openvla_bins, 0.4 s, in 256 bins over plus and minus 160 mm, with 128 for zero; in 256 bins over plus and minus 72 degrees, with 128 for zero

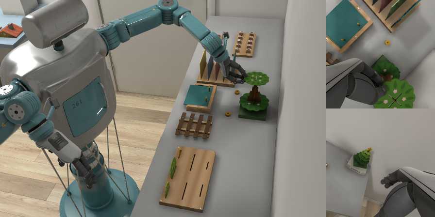R -232 170 965, 8 75 66, 80 34 -49, 96, tips 15 -12 123, 21 106 124, 4 106 125. L 354 -141 1543, 93 36 2, 25 -61 -75, 0, tips 19 -52 120, 21 -63 128, 4 -62 125. Base. Camera 1133, -8 -75 -66

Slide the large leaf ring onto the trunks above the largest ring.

128 128 128 128 128 128 255 128 128 128 128 128 128 128 128 128 129 135 134 131 129 128 0 128 128 128 128 128 128 128 128 128 128 128 128
